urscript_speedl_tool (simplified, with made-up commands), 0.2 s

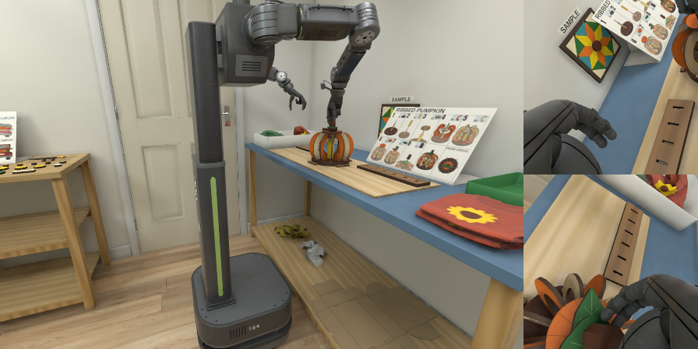R 334 81 1172, 1 92 -38, -1 38 92, 37, tips 13 15 104, 20 64 105, 5 64 105, -9 34 55, -18 33 49. L 209 28 1499, 0 100 0, -97 0 23, 58, tips 13 -4 105, 20 -74 105, 5 -75 105, -9 -34 55, -18 -33 50. Base. Camera 1088, 0 28 96, 100 1 0

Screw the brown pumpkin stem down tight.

right: speedl(in_tool([0.004, 0.002, 0.002, 0.01, -0.78, -1.92]), a=5)
right: rq_move(139)
right: set_thumb([0.000, 0.000, 0.000])
right: set_index([0.000, 0.000, 0.000])
right: set_middle([0.000, 0.000, 0.000])
right: set_ring([0.000, 0.000, 0.000])
right: set_little([0.000, 0.000, 0.000])
left: speedl(in_tool([0.000, 0.000, 0.000, 0.00, 0.00, 0.00]), a=5)
left: rq_move(72)
left: set_thumb([0.000, 0.000, 0.000])
left: set_index([0.000, 0.000, 0.000])
left: set_middle([0.000, 0.000, 0.000])
left: set_ring([0.000, 0.000, 0.000])
left: set_little([0.000, 0.000, 0.000])
set_base([0.000, 0.000, 0.00])
